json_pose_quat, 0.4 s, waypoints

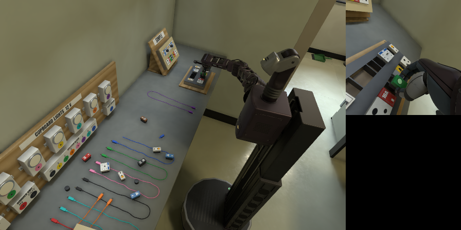R 351 -695 96, 0 0 -100, -12 -99 0, 18, tips 12 25 104, 20 55 105, 6 55 105, -9 35 47, -18 35 43. Base. Camera 324 784 1026, 10 -71 -70, -97 -24 10
{"arm": {"position": [0.351, -0.695, 0.096], "rotation": [0.002, -0.998, 0.059, -0.001], "gripper": 0.018, "thumb": [0.012, 0.025, 0.104], "index": [0.020, 0.055, 0.105], "middle": [0.006, 0.055, 0.105], "ring": [-0.009, 0.035, 0.047], "little": [-0.018, 0.035, 0.043]}, "base": [0.000, 0.000, 0.000]}

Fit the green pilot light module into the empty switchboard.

{"arm": {"position": [0.352, -0.696, 0.095], "rotation": [0.001, -0.998, 0.058, -0.001], "gripper": 0.003, "thumb": [0.014, 0.034, 0.102], "index": [0.019, 0.051, 0.104], "middle": [0.005, 0.049, 0.103], "ring": [-0.009, 0.036, 0.047]}}
